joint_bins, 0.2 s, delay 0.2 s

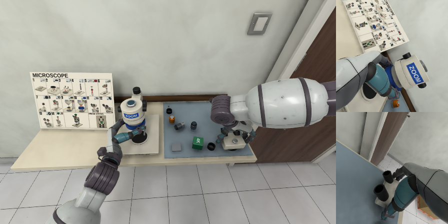R joints 125 51 -122 114 65 -97 156, 634 -338 783, 1 -1 -100, 3 -100 1, 116, tips 22 -10 153, 34 126 154, 9 126 155. L joints 24 24 -18 126 -17 -33 134, 679 123 868, 70 -72 -2, -71 -69 17, 86, tips 20 -11 156, 34 -114 157, 9 -121 155. Torso joints 395. Base. Head -3 43. Camera 232 -4 1351, 73 -4 -68, -5 -100 0

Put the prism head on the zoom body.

128 128 128 128 128 128 128 219 127 130 128 128 126 128 128 126 129 128 128 128 128 128 128 128 151 128 128 128 128 128 128 128 128 128 128 128 128 128 128 128
